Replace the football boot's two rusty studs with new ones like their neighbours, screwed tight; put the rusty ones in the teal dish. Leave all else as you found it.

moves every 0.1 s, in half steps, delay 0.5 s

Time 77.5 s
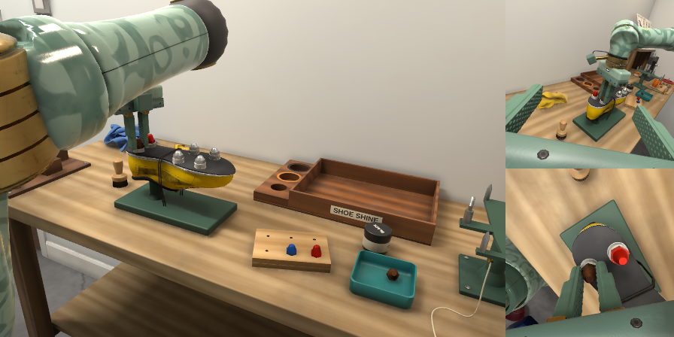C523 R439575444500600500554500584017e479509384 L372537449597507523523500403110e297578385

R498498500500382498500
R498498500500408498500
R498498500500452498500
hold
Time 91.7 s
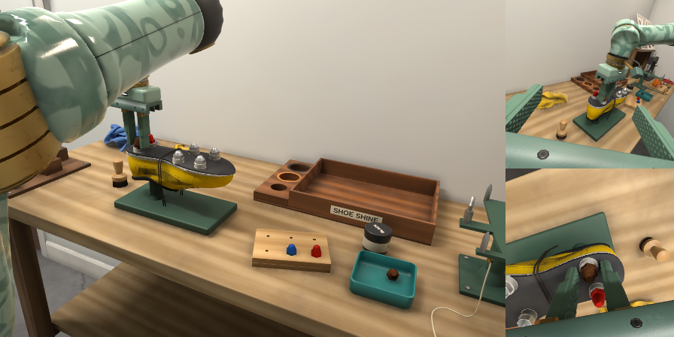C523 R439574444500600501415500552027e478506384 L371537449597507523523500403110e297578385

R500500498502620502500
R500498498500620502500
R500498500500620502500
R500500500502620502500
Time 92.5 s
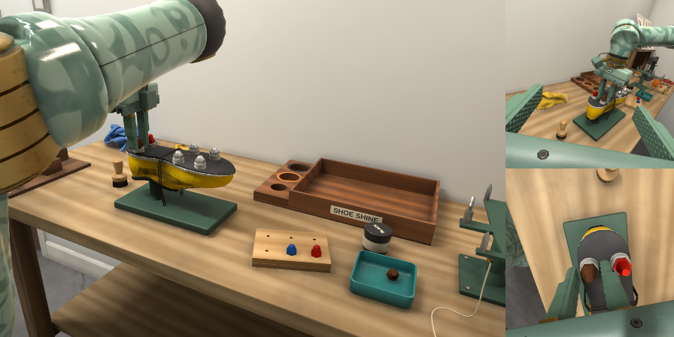C523 R439574444500600500557500582027e479509384 L371537449597507523523500403110e297578385

R500500498502620502500
R500498498500618502500e502518502
R500498500500618502500
R500500500500620502500
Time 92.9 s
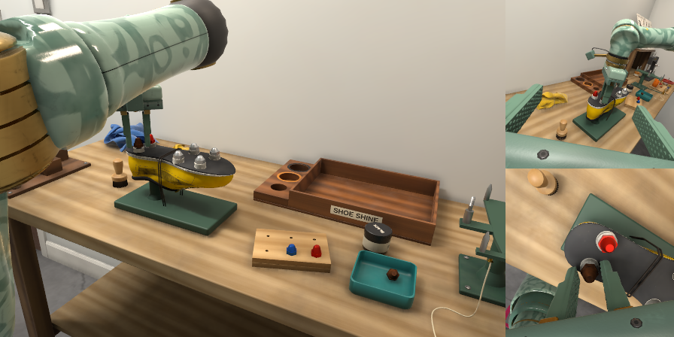C523 R439574444500600500600500498027e479511384 L371537449597507523523500403110e297578385

R500500498500620502500
R500500498500618502500
R500500498500620500500
R500498500500620500500
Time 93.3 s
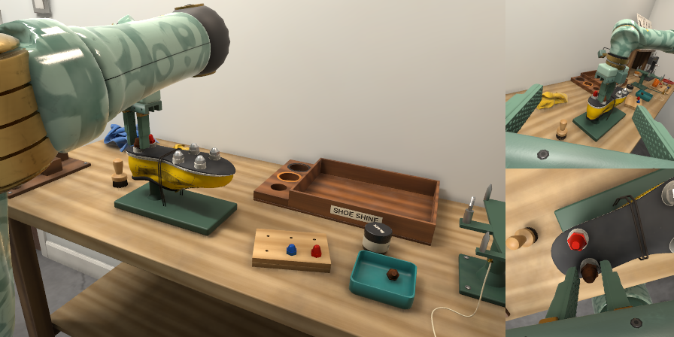C523 R439574444500600500571500430027e480515384 L371537449597507523523500403110e297578385

R500500498502620502500
R500500498502618502500e502528500
R500500500500594502473
R500500500500548500500
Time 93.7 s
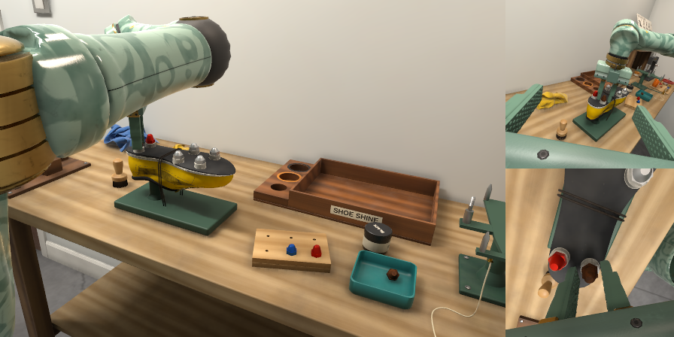C523 R439574444500600500492500400027e480518384 L371537449597507523523500403110e297578385

hold
hold
R500498500500472500500
R500498500500426500500
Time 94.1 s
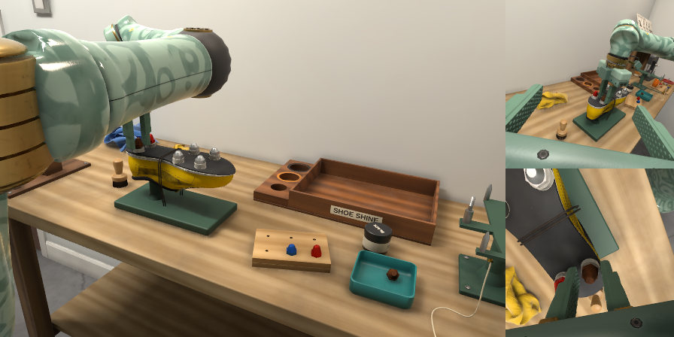C523 R439574444500600500416500446017e480523384 L371537449597507523523500403110e297578385

R500498500500394498500
R500498500500382498500
R500498500500380498500
R500498500500380496500
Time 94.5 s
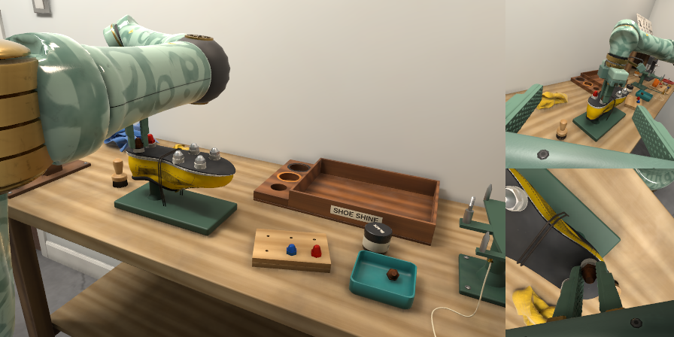C523 R439574444500600500416500445017e480522384 L371537449597507523523500403110e297578385

R500498500500382496500
R500498500500380496500
R500498500500380498500
R500498500500382498500
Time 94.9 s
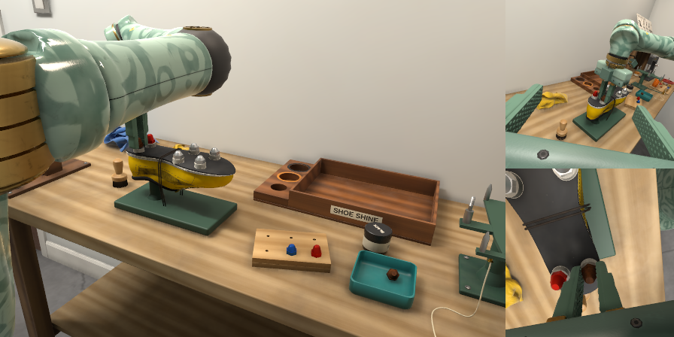C523 R439574444499600500472500404017e481518384 L371537449597507523523500403110e297578385

R500498500502380496500
R500498500502380496500
R500498500500380498500
R500498500500380498500
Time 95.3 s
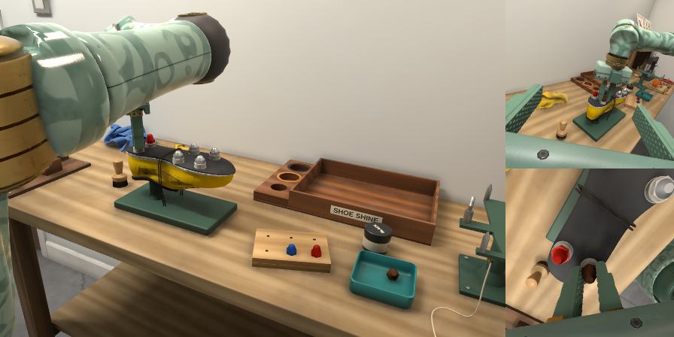C523 R439574444500600500556500417017e480514384 L371537449597507523523500403110e297578385

R500498500500380496500
R500498500500380496500e496494500
R500498500500380496500
R500498500500380498500
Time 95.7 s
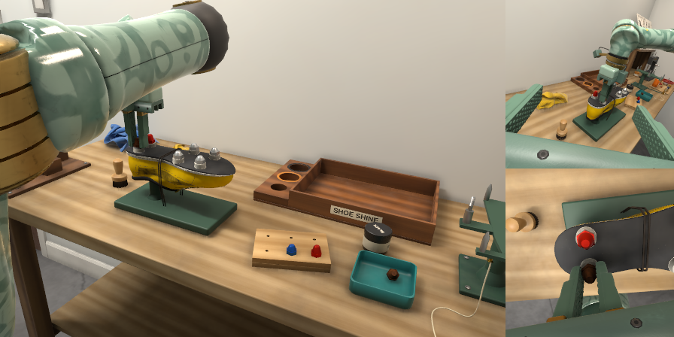C523 R439574444500600500600500500017e480511384 L371537449597507523523500403110e297578385

R500498500500380498500
R500498500500380496500
R500498500502380496500
R500498500500380498500
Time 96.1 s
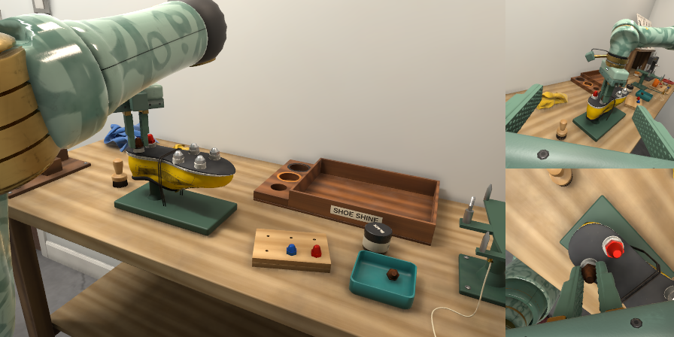C523 R439574444500600500573500569017e479509384 L371537449597507523523500403110e297578385

R500498500500382498500
R500498500500380498500
R500498500500406498500
R500498500502452498500
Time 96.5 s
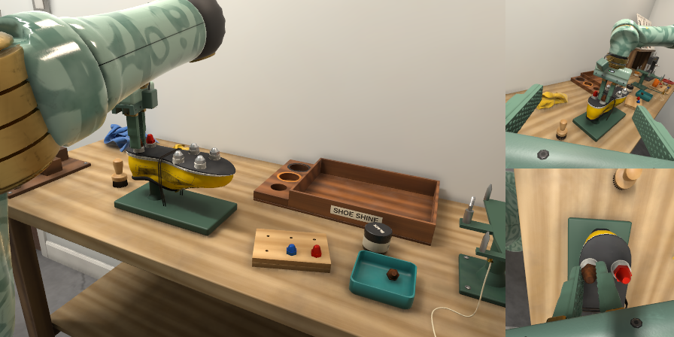C523 R439574444500600500494500600017e478507384 L371537449597507523523500403110e297578385

hold
hold
R500498500500500500510
hold
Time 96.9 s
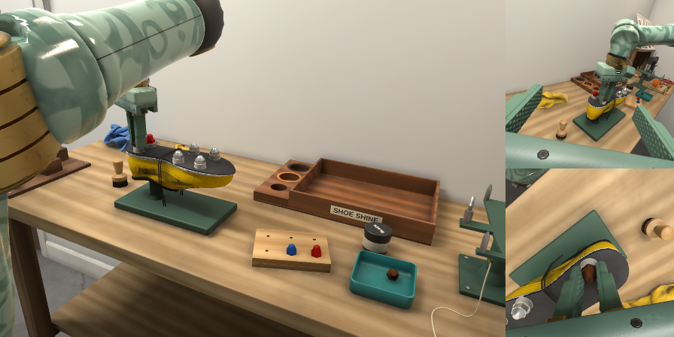C523 R439574444500600500420500560017e478506384 L371537449597507523523500403110e297578385

R500498500
hold
R500498500500510498500
R500498500500550500500
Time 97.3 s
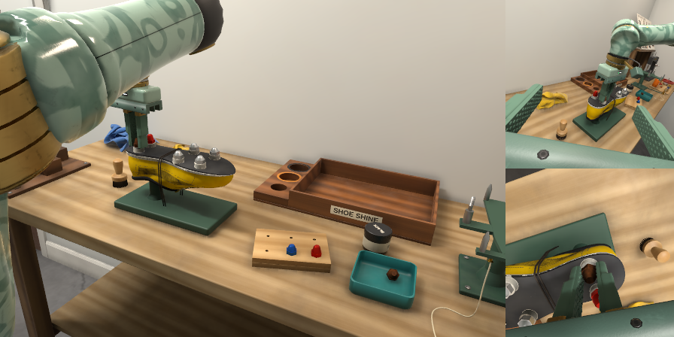C523 R439574444500600500414500551017e478505384 L371537449597507523523500403110e297578385

R500500498502592502500
R500500498502614502500
R500500498500620502500e504514502
R500498500500620502500
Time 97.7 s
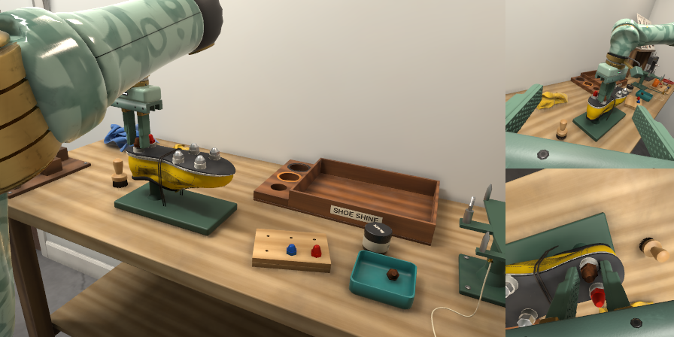C523 R439574444500600500414500551027e477505384 L371537449597507523523500403110e297578385

R502500500500620502500
R500498498502618502500
R498500498502618502500
R500500500500620502500
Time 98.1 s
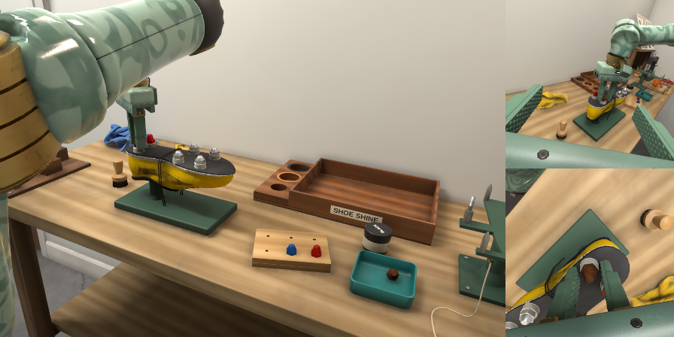C523 R439574444500600500463500593027e478507384 L371537449597507523523500403110e297578385

R500500500500620502500
R500498498500620502500
R500498498502620502500
R500500500502618502500e506518500
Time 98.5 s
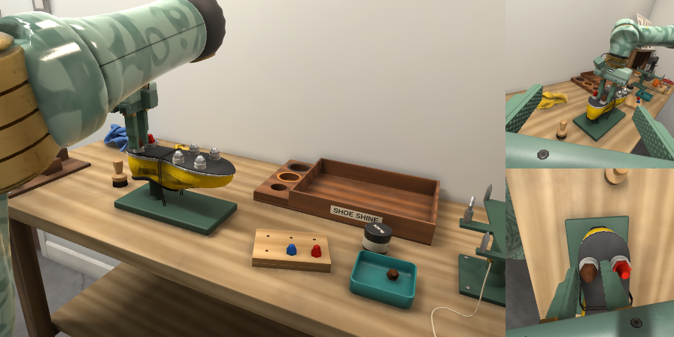C523 R439574444500600500557500582027e479509384 L371537449597507523523500403110e297578385

R500500500500620502500
R500500500500620502500
R500498498500618500500
R500498498500618502500
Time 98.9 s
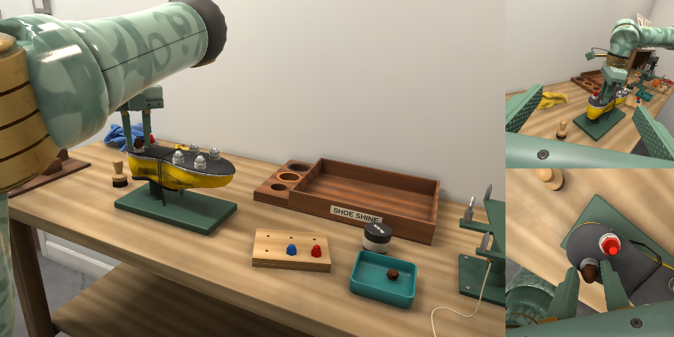C523 R439574444500600500598500519027e480510384 L371537449597507523523500403110e297578385

R500500498500620502500
R500500500500620502500
R500500500500620502500
R500500498500620500500e500524500
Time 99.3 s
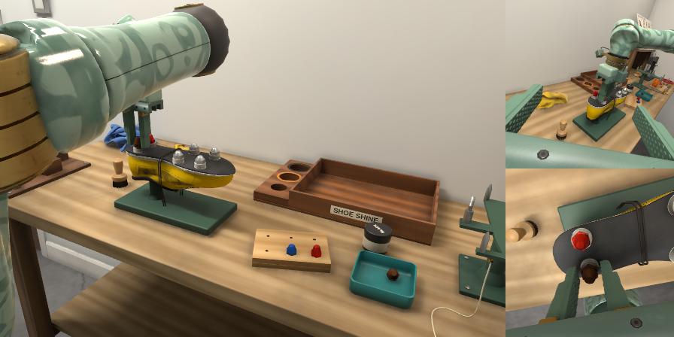C523 R439574444500600500578500438027e480514384 L371537449597507523523500403110e297578385

R500500498502620500500
R500500498502618502500
R500500500500612502473
R500500498500572502500
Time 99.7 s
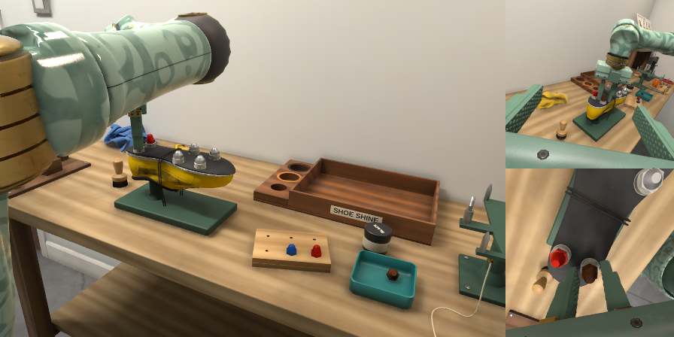C523 R439574445500600500503500400027e480517384 L371537449597507523523500403110e297578385

hold
hold
R500498500500492500500
R500498500500450498500
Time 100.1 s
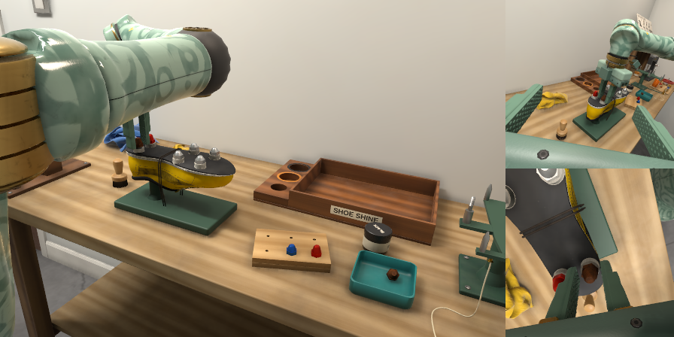C523 R439574444500600500419500441027e480522384 L371537449597507523523500403110e297578385

R500498500500406498500
R500498500500384498500
R500498500500380496500
R500498500500378496500
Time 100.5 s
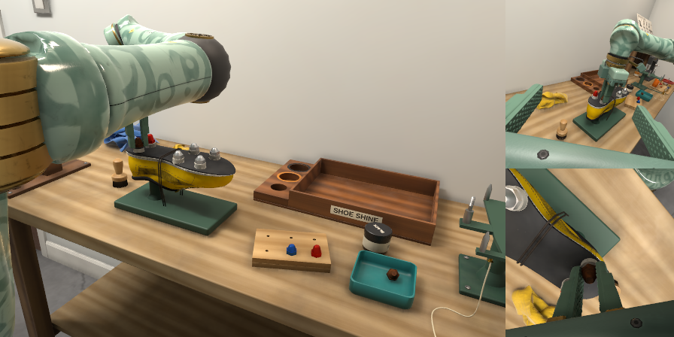C523 R439574444500600500414500449017e480522384 L371537449597507523523500403110e297578385

R500498500500378498500
R500498500500378498500
R500498500500378496500
R500498500500380496500
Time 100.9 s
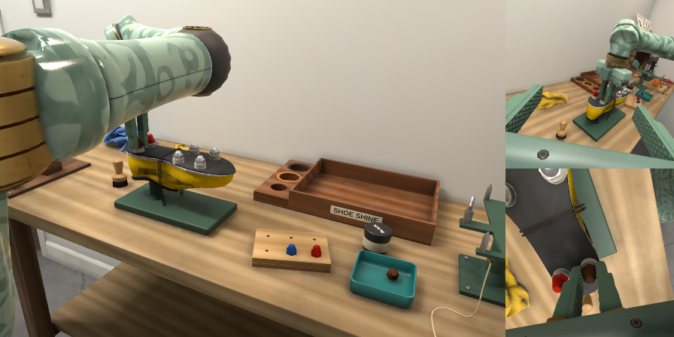C523 R439574444500600500462500407017e480518384 L371537449597507523523500403110e297578385

R500498500500378498500
R500498500500378498500
R500498500500378498500
R500498500500378496500
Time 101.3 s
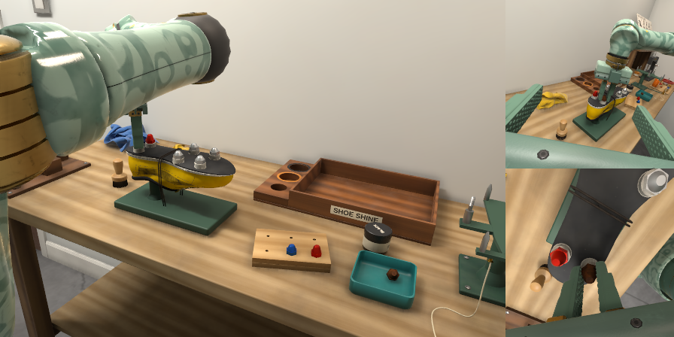C523 R439574444500600500557500418017e480514384 L371537449597507523523500403110e297578385

R500498500502378496500e498492500
R500496500500378498500
R500496500500380498500
R500496500502378496500
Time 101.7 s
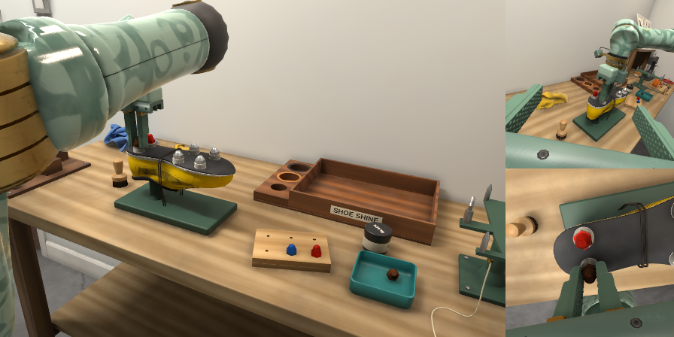C523 R439574444500600500598500482017e479511384 L371537449597507523523500403110e297578385

R500496500500378496500
R500494500500378496500
R500492500500386498500
R500490500500428498500
